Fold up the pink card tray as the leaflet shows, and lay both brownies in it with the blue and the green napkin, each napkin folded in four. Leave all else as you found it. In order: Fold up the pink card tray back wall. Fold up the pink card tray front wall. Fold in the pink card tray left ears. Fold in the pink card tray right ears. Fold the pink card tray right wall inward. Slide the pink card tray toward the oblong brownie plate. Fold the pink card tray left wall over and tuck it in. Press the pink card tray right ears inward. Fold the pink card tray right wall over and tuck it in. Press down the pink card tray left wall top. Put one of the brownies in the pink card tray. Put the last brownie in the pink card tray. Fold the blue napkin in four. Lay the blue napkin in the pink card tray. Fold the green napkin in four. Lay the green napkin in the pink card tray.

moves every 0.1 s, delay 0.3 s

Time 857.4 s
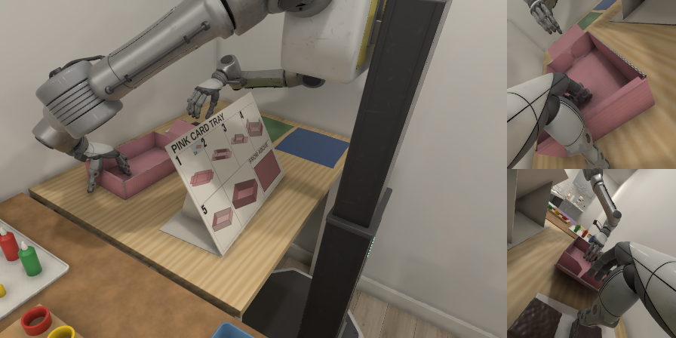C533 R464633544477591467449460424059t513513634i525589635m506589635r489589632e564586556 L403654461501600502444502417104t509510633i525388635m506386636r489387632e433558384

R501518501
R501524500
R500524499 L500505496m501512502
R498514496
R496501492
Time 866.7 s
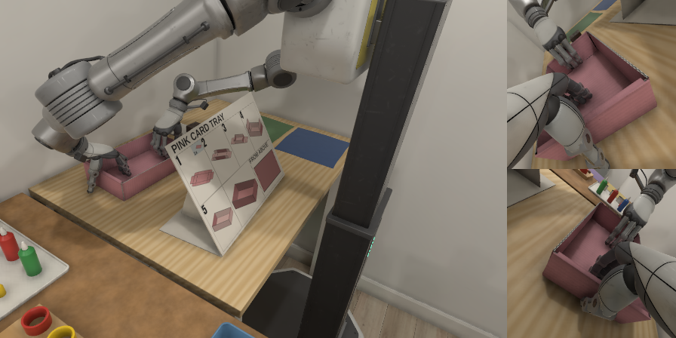C533 R440653508500600500444500417024t516532633i525572635m507573634r489572631e533584542 L403654461501600503444503417104t509510633i525388635m507389635r489387632e433558384

Rt502528489i499484495r500495499 Lm500505502
Rt502527489
R502501501t502527489 Lm499505502
Rt502527489m499492497
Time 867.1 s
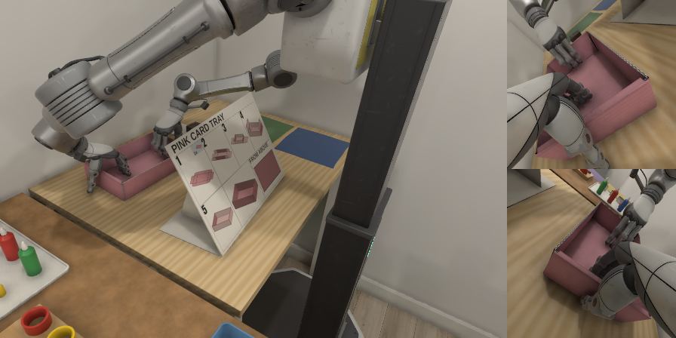C533 R440653508499600500444500417021t516534633i524571635m506572635r489571631e533584542 L403654461501600503444503417104t509510633i525388635m507389636r489387632e433558384

R502501501t502526490 Lm499505502
Rt502526490r500495499
R502500501t502527490i498485495m500492498 Lm499504502
Rt501526490i498485495
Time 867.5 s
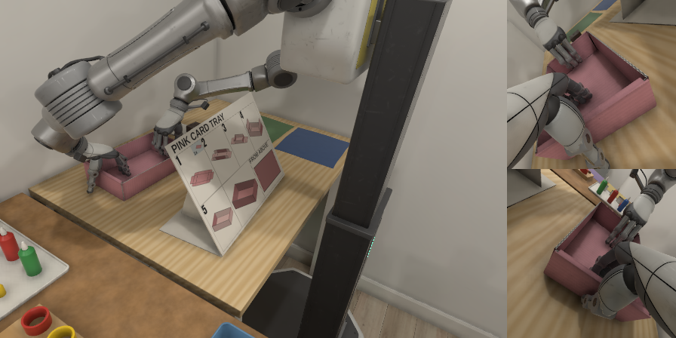C533 R440653509499600500444500417018t516536633i525569634m506570634r489569631e533584543 L403654461501600503444503417104t509510633i525388635m507389636r489387632e433558384

Rt501526490i498485495r500496499 Lm499503501
Rt501525490m500493498r500496499
Rt501525490i499486496r500496499
Rt501525490m499494498
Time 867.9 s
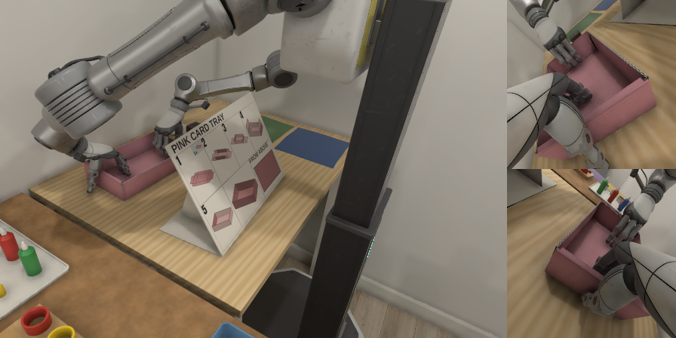C533 R441653509500600500445500417012t517539632i524566634m507567634r489567631e534584543 L403654461501600503444503417104t509510633i525388635m507389636r489387632e433558384

Rt500525489i499487495m499494498r500497499 Lm499502501
Rt500524489i498487495m500494498r500497499
Rt500523490 Lm500500501
Rt499523490
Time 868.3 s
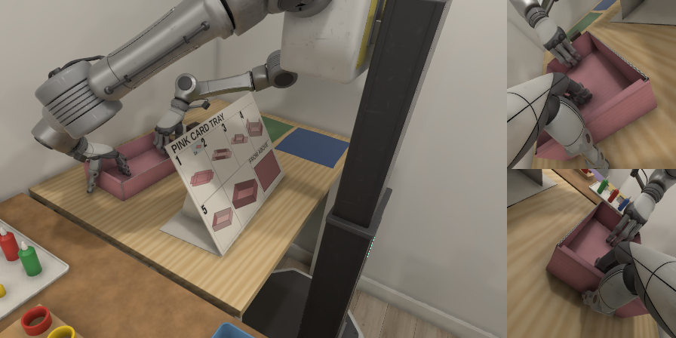C533 R441653510500600500444500417005t517543632i525563634m506564633r489564630e534584543 L403654461501600502444502417104t509510633i525388635m506390635r489387632e433558384

Rt499524489 Lm500499502
Rt499524489
Rt499524489
Rt498521491i498489496m499496499r500498500 Lm500498501
Rt497515494i499492497m499498499r500499500
Rt497510497i499495499m500499500
Rt499504499i500498500r500500499
Rt500501500i500500499m501500500 Lm500497500
R500500499t500501499i500501499m500501499r500501500
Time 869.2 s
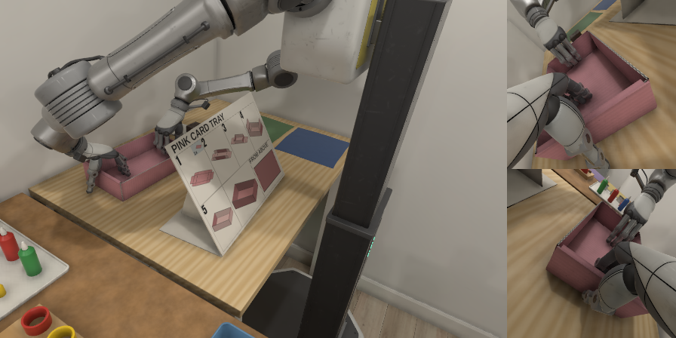C533 R441653509500600500444500417004t517542632i524563634m506563634r489563630e534584543 L403654460501600502444502417104t509510633i525388635m507389636r489387632e433558384

Rt500501499r500502500
Rt500501499i500501500m500501500
Rt500500499i500502500m500503500r500503500
Rt500499499i500503500r500504501 Lm499497501
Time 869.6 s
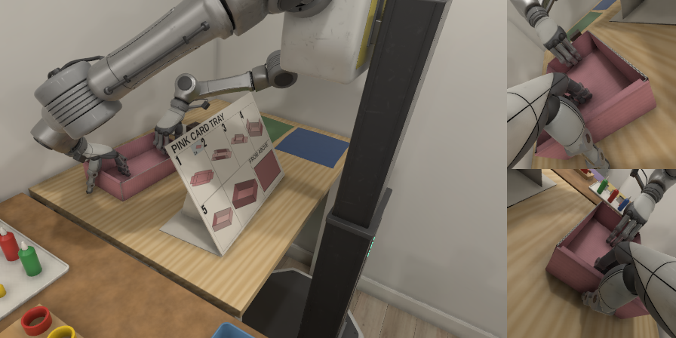C533 R441653509500600500444500417008t517539633i525564634m507564634r489563630e534584543 L403654460501600502444502417104t509510633i525388635m507388635r489387632e433558384

Rt500499499i500502500m500502500
Ri500500501r500501500
R501498501t499496501i500502501m500503501r500502500
R501493501t499493502i500503501m500504502r500503500 Lm500497501
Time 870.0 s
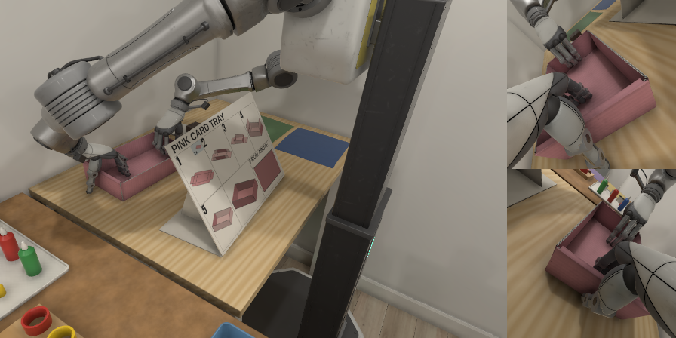C533 R441653509500600500444500417011t517538632i525565634m507566633r489566630e534584543 L403654460501600502444502417104t509510633i525388635m507388635r489387632e433558384

R501487501i500504501r500504501
R501483501t499495501i500505501m500504501r500504501
R502483501i500503500m500502500r500502501
R502481502499500503500t499497500i500503500m500503500r500503500
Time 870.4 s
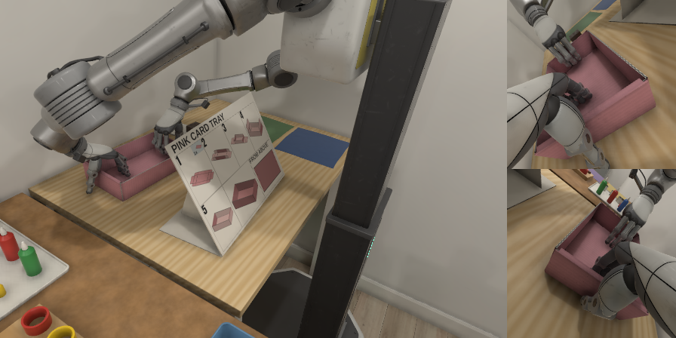C533 R440651509500600500444500417021t516532633i525569635m507570635r489571630e534584543 L403654460501600502444502417104t509510633i525388635m506388635r489387632e433558384

R502479503497500506500t500499500m500501500r500501500
R503478504496500508500t500497500i500503500m500503500r500502500
R503480504497501508500
R505487507498501505500 Lm500496501
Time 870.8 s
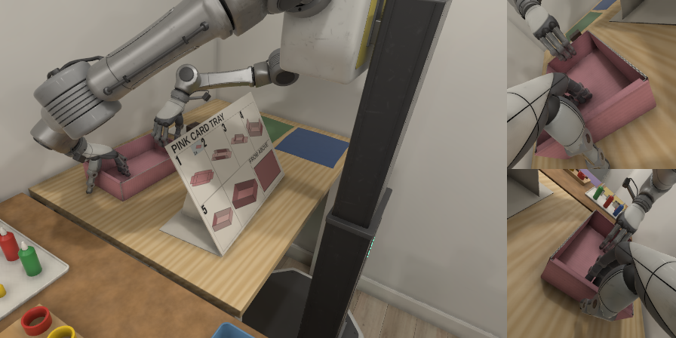C533 R441645509498600500444499417028t515529634i525573635m507573635r489574631e536583546 L403654460501600502444502417104t509510633i525388635m507388635r489387632e433558384

R506494508r500501500e507502501
R507498510
R507499509
R504500507
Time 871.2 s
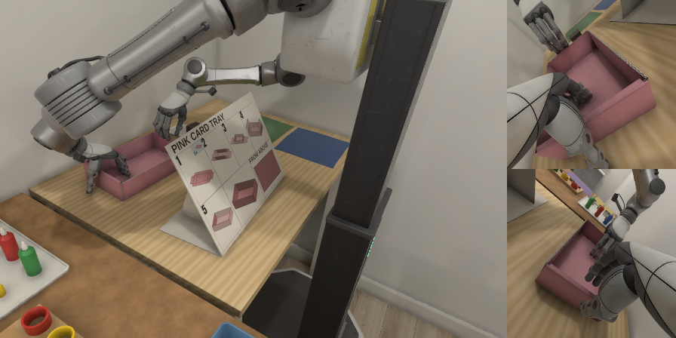C533 R442637511488599496444490418034t515526634i525576635m507576635r489576631e542584549 L403654460501600502444502417104t509510633i525388635m506388635r489387632e433558384

hold
hold
R501499500
R501500500 Lm499495500
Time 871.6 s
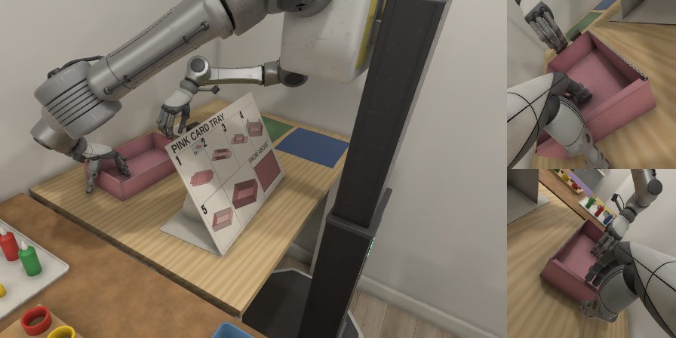C533 R444637514488599496444490418034t515526634i525576635m507576635r489576631e545585550 L403654460501600502444502417104t509510633i525388635m507388636r489387632e433558384

R501503501
R501506501
R502506501
R502505501
R501506501
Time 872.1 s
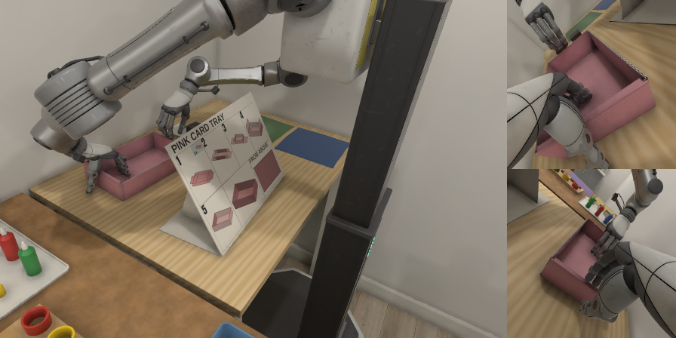C533 R444637514488599496444490418034t515526634i525576635m507576635r489576631e545585550 L403654460501600502444502417104t509510633i525388635m506387635r489387632e433558384

R501507501
R502509501i501501501
R502510502 Lm500495500
hold
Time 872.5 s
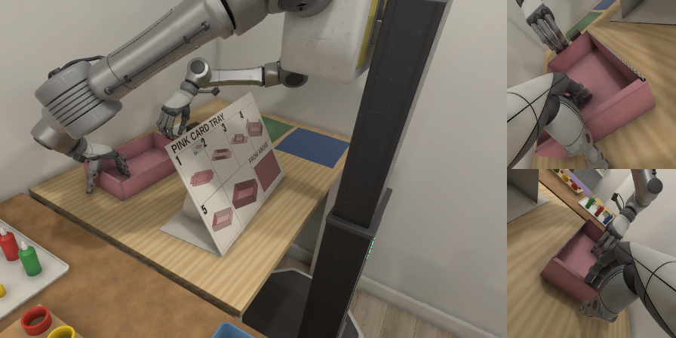C533 R443638514487599495444488418033t515526634i524575635m507576635r489576631e545585550 L403654460500600502444502417104t509510633i525388635m506387635r489387632e433558384

Lm501495500
hold
Ri500502502
hold
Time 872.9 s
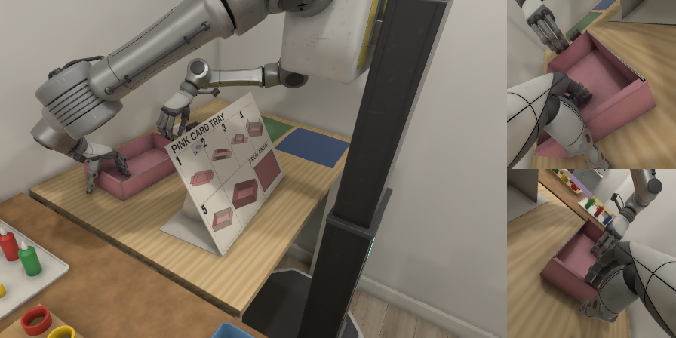C533 R443639514487599494444488418033t515526634i525575635m507576635r489576631e545585549 L403654460500600502444502417104t509510633i525388635m506387635r489387632e433558384

R503505501
R502499501
R502496501
R502492501 Lm500495501
R501487501i500500499
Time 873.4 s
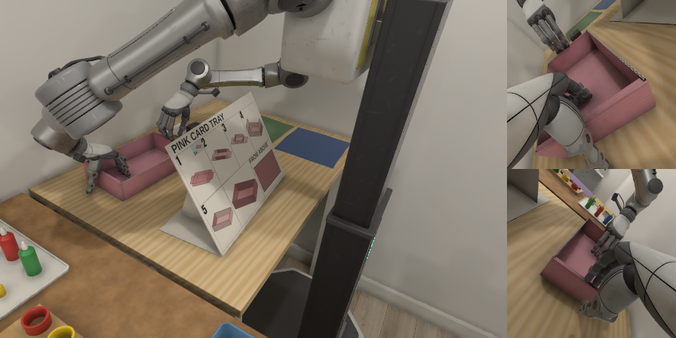C533 R444639514487599495444488418034t515526634i525576636m507576635r489576631e545585549 L403654460500600502444502417104t509510633i525388635m507387635r489387632e433558384

R501485501i500499499 L503505500497500501500
R501490500
hold
hold
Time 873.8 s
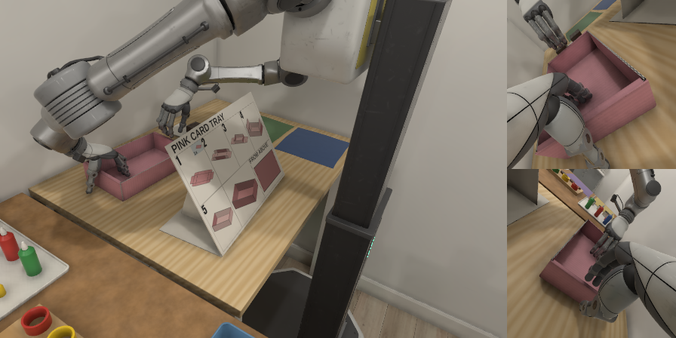C533 R444635514488599496444490418034t515526634i525576636m507576635r489576631e545584551 L403654460501600502444502417104t509510633i525388635m507387636r489387632e433558384

Lm499496500
hold
hold
R501500502
R502500502
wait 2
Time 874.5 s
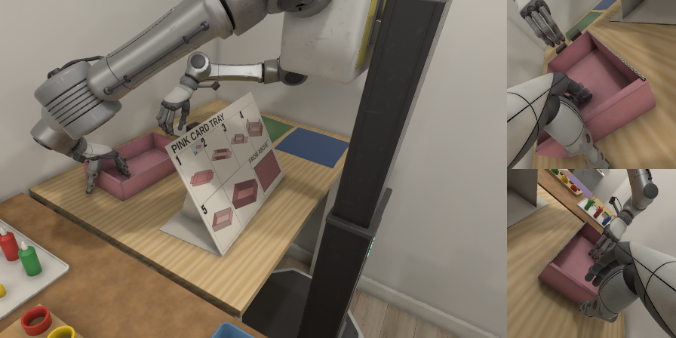C533 R444634514488599496444490418034t515526634i525576636m507576635r489576631e545584552 L403654460501600502444502417104t509510633i525388635m507387635r489387632e433558384

hold
R504498513500500498500t499497500i500503500m500503500r500503500 L501498497
R508496525500499497500t500498500i500502500m500502500r500502500 L499491493t500498501i500502501m500500501r500501500
R510495530500499496500t499495500i500505500m500505500r500505500 L497480493m500505500r500502500
R512496529500500496500t500498500i500501500m500501500r500501500 L498472493t500497501i500504501r500501500e492482488
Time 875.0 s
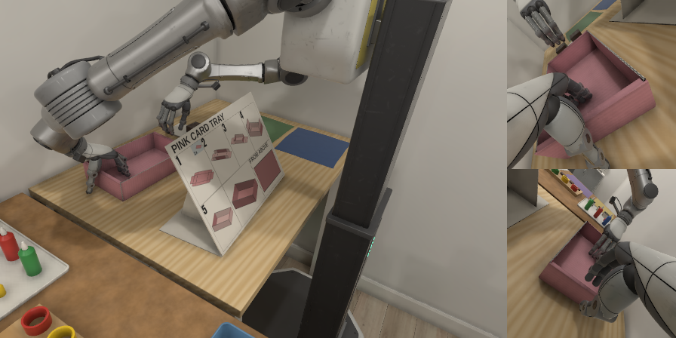C533 R444634515488599496444490418034t515526634i525576636m507576635r489576631e545584552 L403654460501600502444502417104t509510633i525388635m507387635r489387632e433558384

R511496529500500496500t499496500i500504500m500504500r500504500 L499470493t500497500m500505499r500503500e492481488
R511496529501500496500t500499500i500501500m500501500r500501500 L498472491t500494502i500503501m500502500r500505500e494483488
R509499526t499496500i500504500m500504500r500504500 L496478488502500500500t500500499i500499500r500500499
R508503524501500498500t500499500i500501500m500501500r500501500 L495485484505500501500t500499499i500503499m500503500r500501500
